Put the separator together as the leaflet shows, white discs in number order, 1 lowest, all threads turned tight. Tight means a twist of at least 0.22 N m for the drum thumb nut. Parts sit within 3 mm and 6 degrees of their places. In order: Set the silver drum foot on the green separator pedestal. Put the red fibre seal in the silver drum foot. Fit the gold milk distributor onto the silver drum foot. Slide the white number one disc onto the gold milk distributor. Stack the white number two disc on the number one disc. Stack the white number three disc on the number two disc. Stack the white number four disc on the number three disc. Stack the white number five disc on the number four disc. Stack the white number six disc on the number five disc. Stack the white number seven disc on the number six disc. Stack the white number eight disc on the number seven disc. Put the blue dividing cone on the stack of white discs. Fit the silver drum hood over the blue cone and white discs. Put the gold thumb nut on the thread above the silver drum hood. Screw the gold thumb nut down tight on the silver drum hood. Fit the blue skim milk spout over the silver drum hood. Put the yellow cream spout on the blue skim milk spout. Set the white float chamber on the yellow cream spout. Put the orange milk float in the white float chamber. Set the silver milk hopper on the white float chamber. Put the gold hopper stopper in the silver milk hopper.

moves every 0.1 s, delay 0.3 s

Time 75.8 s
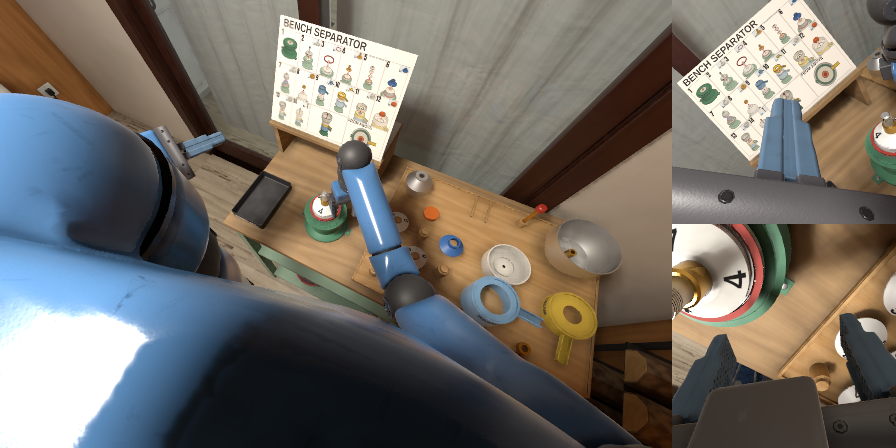C563 R512675350500600500595500531086e535631276 L443599349571521567539567437000e443648281

R547516509
R545517509
R543518507500501500500
R535519504
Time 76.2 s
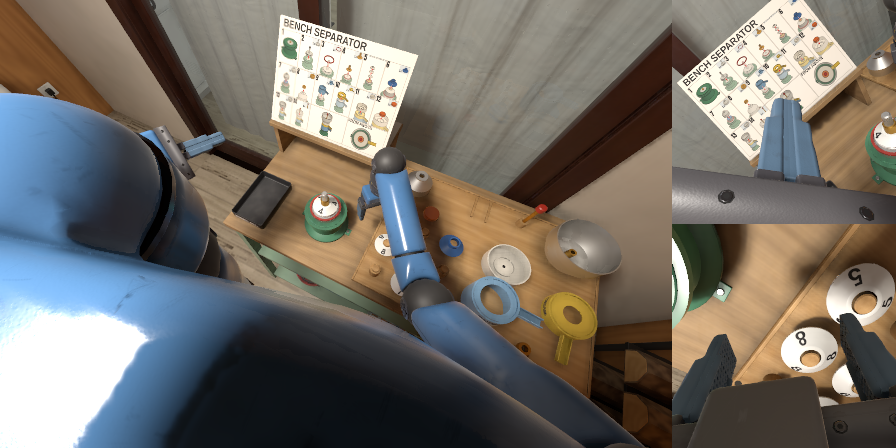C563 R533683352500600499595501531086e544633274 L443599349571521567539567437000e443648281

R524519501
R513516500
R505512499
R501506499
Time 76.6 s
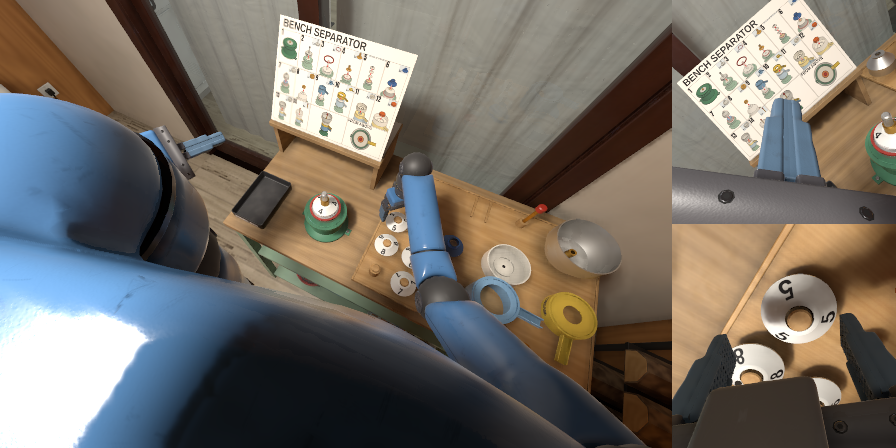C563 R550691355499600499595501530086e552633275 L443599349571521567539567437000e443648281

hold
hold
R500502501501499500500
R501506501
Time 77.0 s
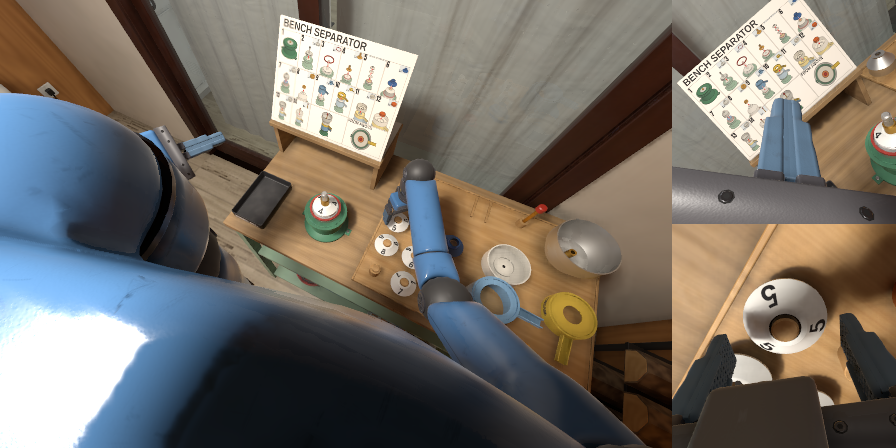C563 R552696355500600499595501530086e553633275 L443599349571521567539567437000e443648281

R501510500
R500513500
R499514500
R499514500500500499488
R500509500
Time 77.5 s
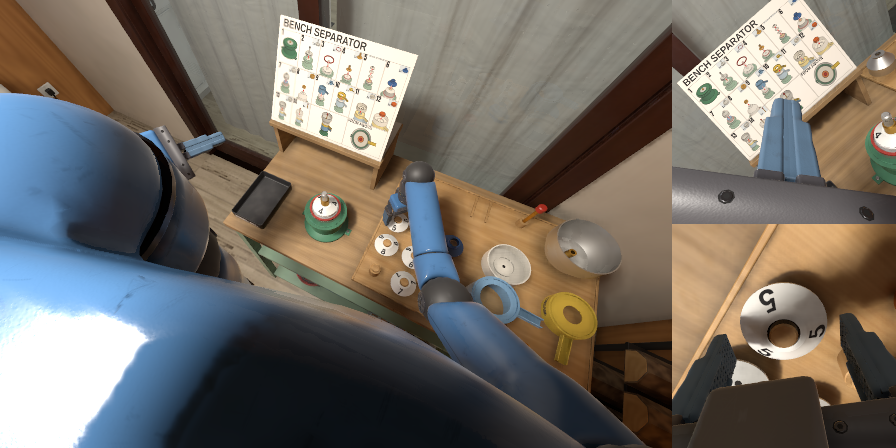C563 R552698355500600500595500531086e553633275 L443599349571521567539567437000e443648281

R500504500
hold
hold
hold
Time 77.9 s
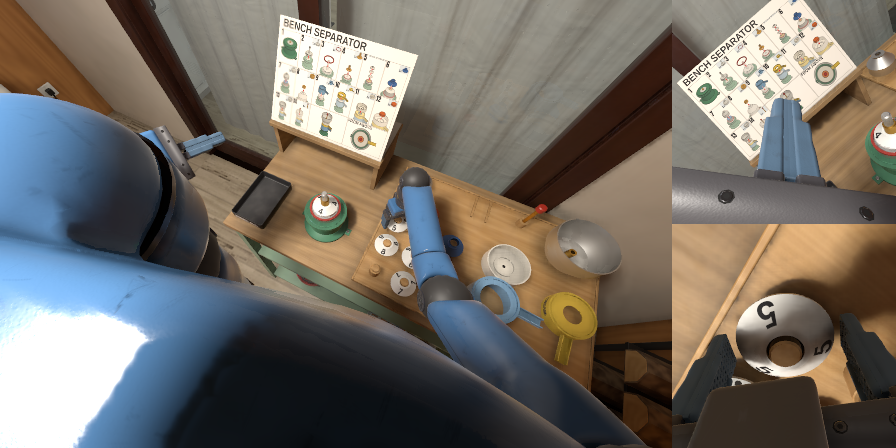C563 R552704355500600500595500531086e553633276 L443599349571521567539567437000e443648281

hold
R500500500500500500496
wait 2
R500492500
R500483500
R496471500
R490462500
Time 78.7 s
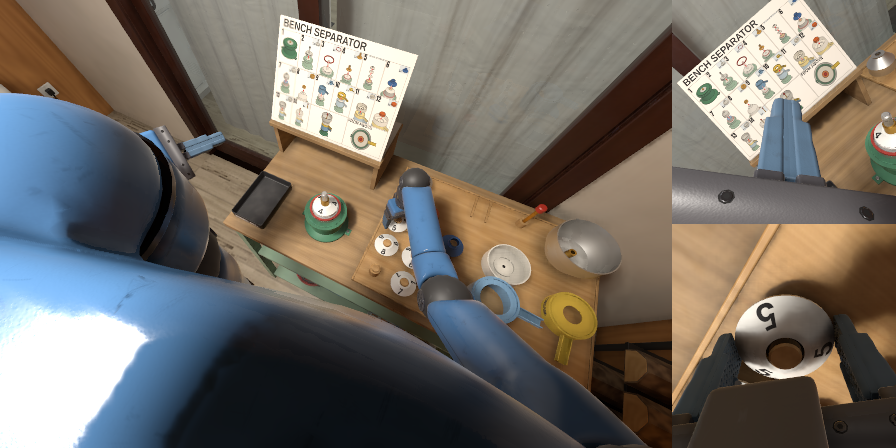C563 R552704355500600500595500531077e553633276 L443599349571521567539567437000e443648281

R481458500500500500500
R472459500
R465463500500500500500
R461466500
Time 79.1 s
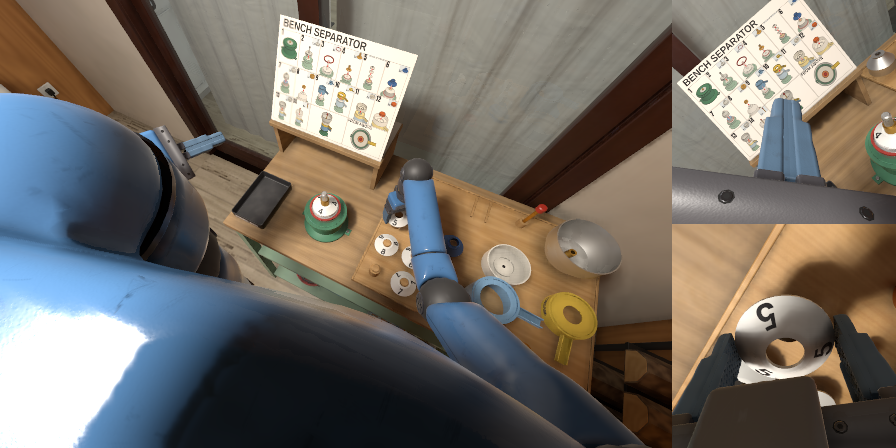C563 R550692355500600500595499531077e552634275 L443599349571521567539567437000e443648281

R458469501
R456471501
R455474501
R454476501
